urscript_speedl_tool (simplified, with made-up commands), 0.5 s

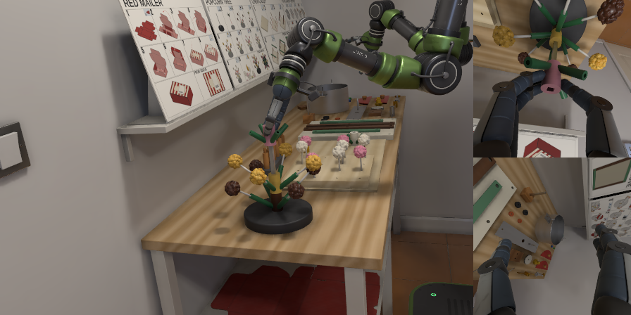R 486 199 1961, -44 52 73, -27 -86 44, 126, tips 0 -75 146, 12 74 147, -12 74 147. L 50 257 1077, -41 90 15, -26 4 -97, 20, tips 0 19 144, 12 -19 147, -12 -18 146. Base. Camera 507, -4 29 96, 99 12 0

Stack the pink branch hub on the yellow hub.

right: speedl(in_tool([0.000, 0.000, 0.000, 0.00, 0.00, 0.00]), a=5)
right: rq_move(0)
right: set_thumb([0.000, 0.000, 0.000])
right: set_index([0.000, 0.000, 0.000])
right: set_middle([0.000, 0.000, 0.000])
left: speedl(in_tool([0.048, 0.006, 0.099, 0.00, 0.00, 0.00]), a=5)
left: rq_move(244)
left: set_thumb([0.000, 0.000, 0.000])
left: set_index([0.000, 0.000, 0.000])
left: set_middle([0.000, 0.000, 0.000])
set_base([0.000, 0.000, 0.000])
